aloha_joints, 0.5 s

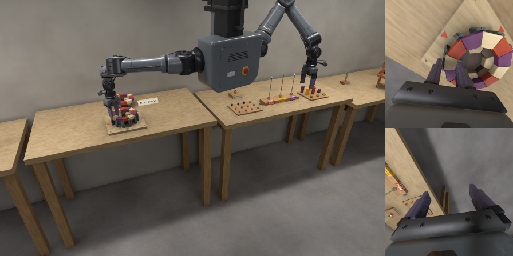R joints -17 138 -123 127 39 20 5, -111 -577 1108, 0 0 -100, -94 34 0, 94. L joints 95 70 -118 81 -67 6 -58, 449 551 961, 0 0 -100, 35 -94 0, 35. Torso joints 512. Base. Camera -1149 907 1782, 74 -44 -51, -52 -86 -2
[1.659, 1.224, -2.056, 1.409, -1.174, 0.096, -1.019, 0.37, -0.299, 2.415, -2.139, 2.213, 0.683, 0.352, 0.096, 1.00, 0.512, 0.000, 0.000, 0.000]

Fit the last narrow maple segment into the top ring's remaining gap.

[1.681, 1.324, -2.023, 1.201, -1.258, 0.149, -1.037, 0.93, -0.299, 2.415, -2.139, 2.213, 0.683, 0.351, 0.095, 1.00, 0.512, 0.000, 0.000, 0.000]
